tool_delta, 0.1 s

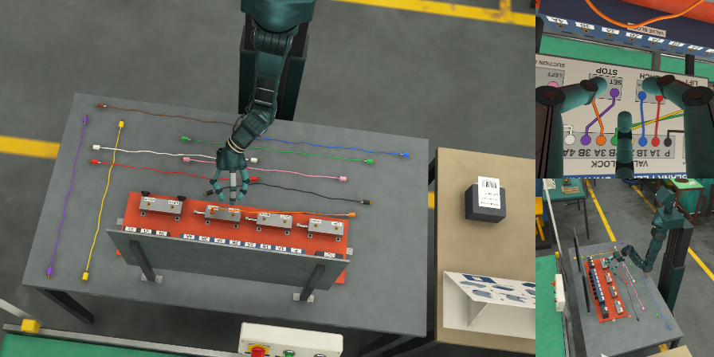R -9 1711 647, 1 60 -80, 92 -32 -23, 46, tips 0 -31 153, 27 16 152, -27 16 153. Base. Camera 1927, 6 92 38, 100 -6 0

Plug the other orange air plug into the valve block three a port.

R511542513492508484501t500500500i500500501m500500500 B500500500
